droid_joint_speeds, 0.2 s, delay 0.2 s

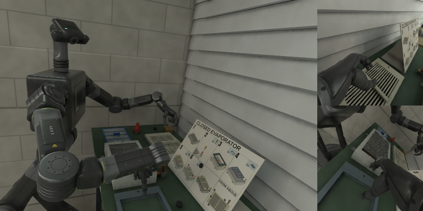R joints 46 61 -53 97 106 -81 -78, 379 -276 69, 0 0 -100, -24 97 0, 86, tips 15 -4 125, 24 97 126, 6 97 125, -10 40 66, -22 39 59. L joints 44 35 -23 77 76 -68 14, 580 207 146, -11 -63 -77, -98 18 0, 38, tips 15 -20 124, 24 -73 125, 6 -73 125, -10 -40 66, -22 -39 60. Torso joints 364. Base. Camera 314 -958 609, 15 95 -27, 99 -12 10

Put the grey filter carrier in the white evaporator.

[-0.07, -0.04, -0.17, -0.12, -0.04, 0.19, -0.17, 0.11, 0.000, 0.000, 0.000, 0.000, 0.000, 0.000, 0.000, 0.000, 0.000, 0.000, 0.000, 0.000, 0.000, 0.000, 0.000, 0.01, 0.00, 0.00, 0.00, 0.00, -0.01, 0.01, 0.61, 0.000, 0.000, 0.000, 0.000, 0.000, 0.000, 0.000, 0.000, 0.000, 0.000, 0.000, 0.000, 0.000, 0.000, 0.000, -0.004, 0.000, 0.000, 0.00]
